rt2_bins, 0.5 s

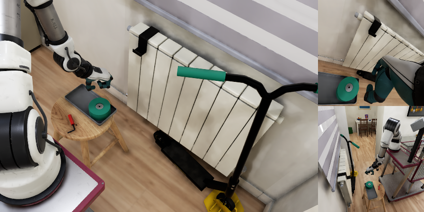R 689 95 662, -6 0 -100, 92 -39 -6, 18, tips 17 23 107, 17 70 108, 6 44 74, -10 40 66. Camera 211 -449 1537, 53 28 -80, 60 -79 12

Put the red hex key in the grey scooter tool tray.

0 76 160 62 127 123 120 206 128 128 128 128 128 128 128 128 128 128 128 128
